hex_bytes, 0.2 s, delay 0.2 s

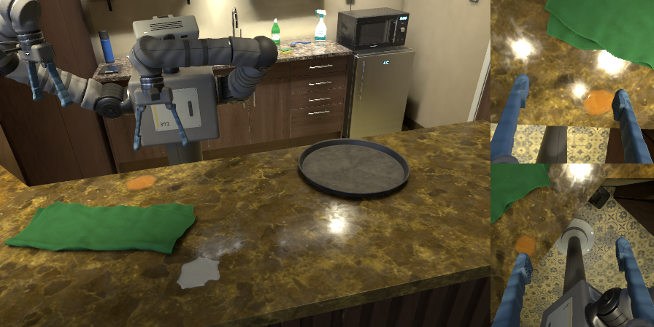R -598 356 1039, 1 100 0, -86 1 51, 124. L -271 477 947, 1 98 -19, -99 -1 -11, 124. Camera 645, -3 51 86, 100 5 0

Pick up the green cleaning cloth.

80180A7FC8008008000009499909397F3879853000
